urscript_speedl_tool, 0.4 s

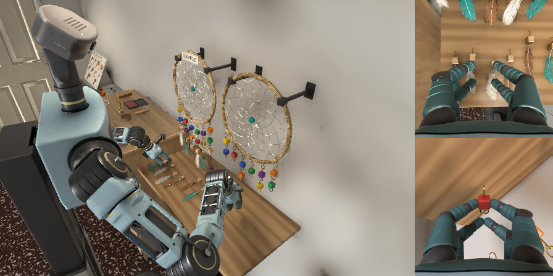R 106 743 708, 35 84 41, -3 -43 90, 15, tips 18 -15 131, 19 17 131, -19 7 128, -19 -7 128. L -217 776 1008, 43 84 32, 57 2 -82, 29, tips 19 23 131, 19 -23 131, -19 -22 131, -19 22 131. Base. Camera 874, 0 54 84, 100 1 0

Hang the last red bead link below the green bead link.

speedl(in_tool([-0.028, 0.003, -0.037, -0.40, -0.20, 1.76]), a=5) # right
rq_move(255) # right
set_thumb([0.000, 0.007, -0.003]) # right
set_index([0.000, -0.009, -0.005]) # right
set_middle([0.000, -0.008, -0.003]) # right
set_ring([0.000, 0.008, -0.003]) # right
speedl(in_tool([0.000, 0.000, 0.000, 0.00, 0.00, 0.00]), a=5) # left
rq_move(188) # left
set_thumb([0.000, 0.000, 0.000]) # left
set_index([0.000, 0.000, 0.000]) # left
set_middle([0.000, 0.000, 0.000]) # left
set_ring([0.000, 0.000, 0.000]) # left
set_base([0.000, 0.000, 0.000])
